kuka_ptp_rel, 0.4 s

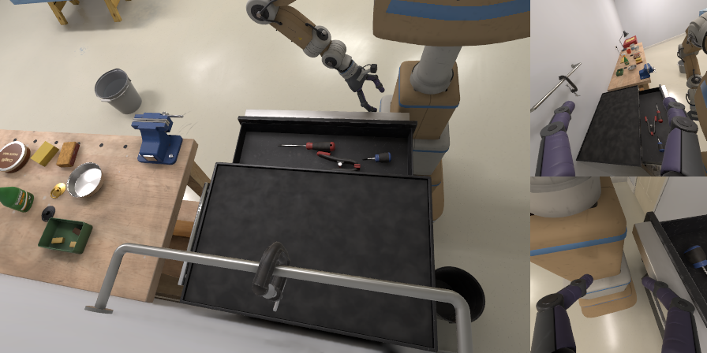R joints -15 60 -74 117 6 -13 93, 58 -163 74, 18 65 -73, 97 -26 0, 72, tips 0 -46 146, 0 43 147. L joints 130 50 -94 144 -21 -6 -161, 274 5 623, 27 -92 -29, -92 -15 -36, 126, tips 0 75 146, 0 -74 147. Torso joints 724. Camera 806 -251 1029, -39 -25 -89, -17 97 -20

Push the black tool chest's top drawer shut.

R: PTP_REL {A1 11.20, A2 -1.80, A3 4.56, A4 -3.06, A5 -13.35, A6 -0.05, A7 10.70}
R: GRIP(76.6)
R: SET_index({index_x 0.0, index_y 2.2, index_z 0.6})
L: PTP_REL {A1 0.00, A2 -0.02, A3 0.00, A4 -0.10, A5 -0.02, A6 0.06, A7 -0.01}
